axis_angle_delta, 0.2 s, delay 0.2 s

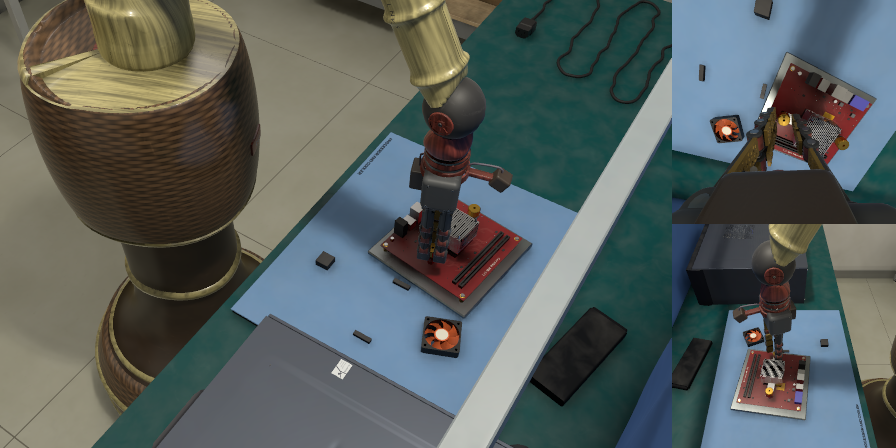R 544 -203 86, 0 0 -100, 8 100 0, 25. Camera 521 -964 997, -11 64 -76, 99 17 0

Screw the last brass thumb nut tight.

position: -0.1 0.0 0.2; rotation: -0.01 0.00 1.00 48.8
